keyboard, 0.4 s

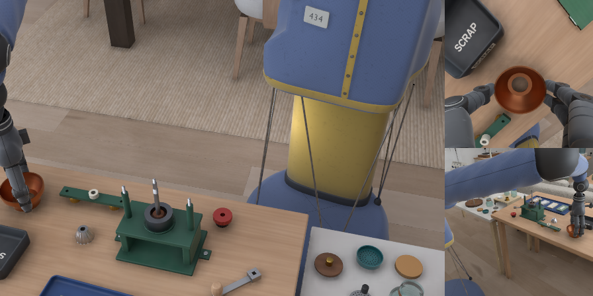R -464 875 842, 0 100 0, -43 0 90, 92, tips 0 -57 177, 15 58 179, -15 58 178. Camera 925, 0 67 74, 100 0 0

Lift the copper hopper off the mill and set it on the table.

> f1 w1 z4 thumb 0 -16 1 index 0 14 0 middle 0 15 0
